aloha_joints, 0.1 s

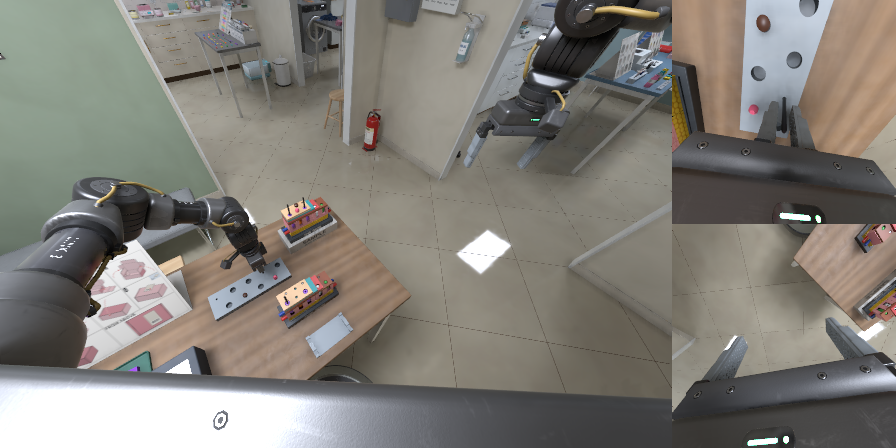R joints 126 34 -121 87 -83 30 136, 560 -337 1316, 0 0 -100, 0 100 0, 110. L joints 74 32 -120 80 -50 -7 87, 506 302 871, -1 0 -100, 79 61 -1, 17. Torso joints 931. Base. Camera 126 4 1620, 62 3 -78, 4 -100 0
[1.289, 0.551, -2.091, 1.389, -0.876, -0.118, 1.518, 0.16, 2.207, 0.593, -2.108, 1.514, -1.457, 0.522, 2.380, 1.00, 0.931, 0.000, 0.000, 0.000]

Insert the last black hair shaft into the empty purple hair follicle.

[1.277, 0.547, -2.094, 1.376, -0.864, -0.121, 1.511, 0.16, 2.206, 0.593, -2.107, 1.515, -1.457, 0.522, 2.381, 1.00, 0.931, 0.000, 0.000, 0.000]
